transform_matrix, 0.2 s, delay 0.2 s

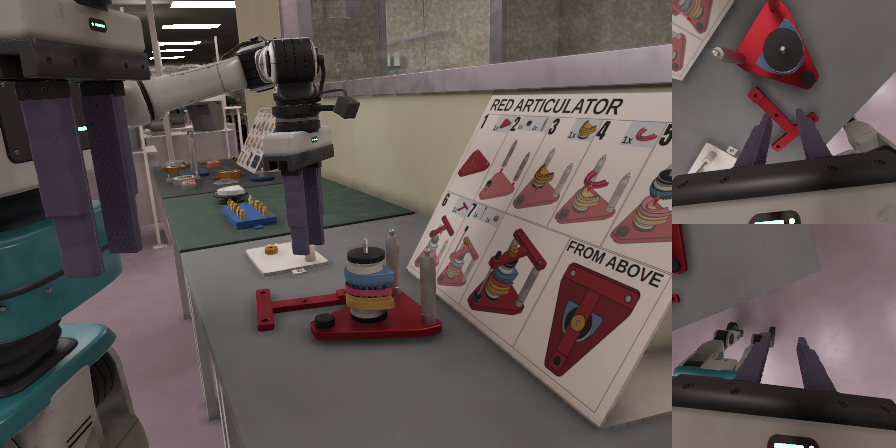R 345 -275 1138, 0 0 -100, -3 -100 0, 43. L 428 109 1023, 1 0 -100, -32 -95 0, 40. Base. Camera 557 -610 1238, -11 96 -25, 99 10 -7
right matrix: 1.000 -0.029 -0.003 0.345 -0.029 -1.000 -0.002 -0.275 -0.003 0.002 -1.000 1.138; gripper: 0.043
left matrix: 0.948 -0.317 0.008 0.428 -0.317 -0.948 -0.001 0.109 0.008 -0.002 -1.000 1.023; gripper: 0.040
base: 0.000 0.000 0.000

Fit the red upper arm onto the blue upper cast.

right matrix: 1.000 -0.029 -0.001 0.345 -0.029 -1.000 -0.003 -0.275 -0.001 0.003 -1.000 1.138
left matrix: 0.972 0.235 -0.003 0.384 0.235 -0.972 0.002 0.132 -0.003 -0.002 -1.000 0.965
